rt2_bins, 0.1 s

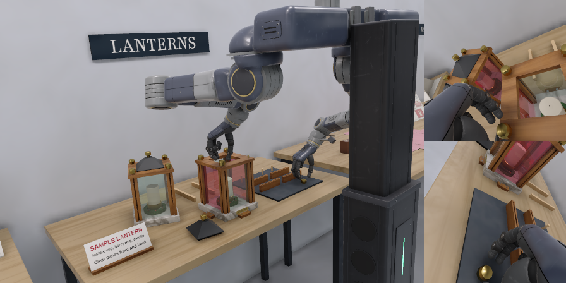R 437 -418 46, 0 0 -100, 36 93 0, 34, tips 15 22 125, 24 71 125, 6 71 125, -10 41 66, -21 39 59. L 438 41 245, 0 0 -100, -90 -43 0, 30, tips 15 -24 125, 23 -69 125, 6 -69 126, -10 -40 66, -21 -39 59. Base. Camera -504 792 591, 78 -59 -23, -62 -78 -8

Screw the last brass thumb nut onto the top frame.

0 128 128 123 128 128 128 165 128 128 128 128 128 128 128 128 128 128 128 128 128 128 128 128 128 124 129 128 128 176 128 128 128 128 128 128 128 128 128 128 128 128 128 128 128 128 128 128
